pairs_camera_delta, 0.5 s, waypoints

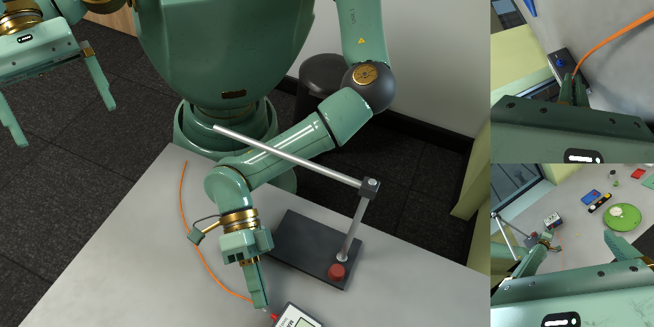R -238 -59 578, 43 90 7, -85 43 -31, 110. L 26 232 741, 26 95 -16, 37 6 93, 4. Camera 772, 0 -61 -79

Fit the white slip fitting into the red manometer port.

R: position x=+0 y=+0 z=+0 | L: position x=+12 y=+6 z=-5 rotation rx=+0.2 ry=-0.1 rz=+0.4 grip=-2
